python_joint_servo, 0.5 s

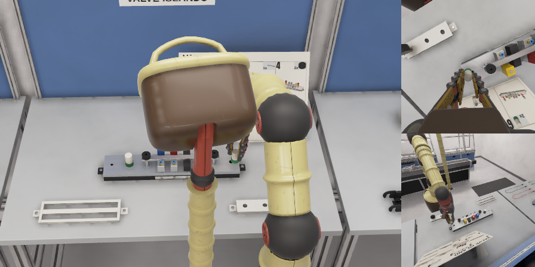R joints -3 -1 30 97 0 50 -151, 549 22 103, 6 0 -100, 44 90 2, 21. Torso joints 124. Base. Camera -616 262 1386, 69 -8 -72, -10 -99 1
arm.servo_j([-0.044, -0.014, 0.525, 1.694, -0.006, 0.878, -2.635])
arm.gripper.move(0.021)
torso.move(0.124)
base.move(0.000, 0.000, 0.000)

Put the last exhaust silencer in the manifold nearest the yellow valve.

arm.servo_j([-0.056, 0.073, 0.507, 1.615, 0.002, 0.943, -2.912])
arm.gripper.move(0.014)
